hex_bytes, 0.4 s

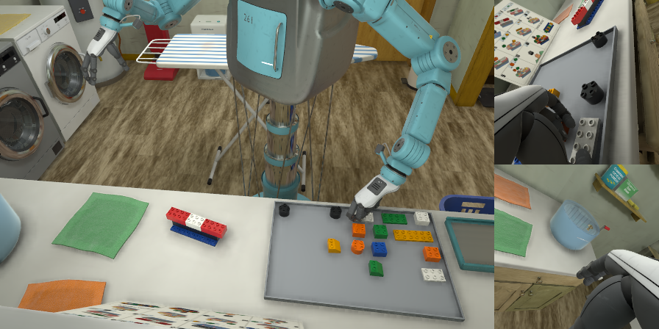R -457 512 993, 0 100 0, -73 0 -69, 96, tips 15 -12 123, 21 106 124, 4 106 125. L 287 777 613, 0 100 0, 83 0 55, 21, tips 17 -22 106, 17 -72 107, 7 -44 74. Base. Camera 794, -3 68 73, 100 5 0

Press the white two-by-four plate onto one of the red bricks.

8008008008008008000008008008008008008008008008007FE80185C800800800DE880E7BF8008048577FD800800800800800800
